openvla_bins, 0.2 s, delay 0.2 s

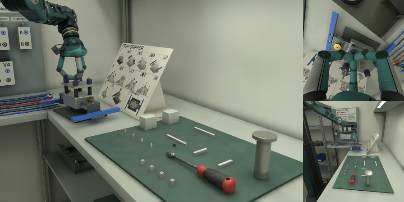R -289 -78 1117, 0 97 26, -58 -21 79, 2, tips 0 -10 136, 9 5 136, -6 3 134. Base. Camera 361, 0 -97 -26

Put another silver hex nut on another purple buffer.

128 128 128 128 115 125 19 128 126 128 129 129 128 126 129 128 128 128 128
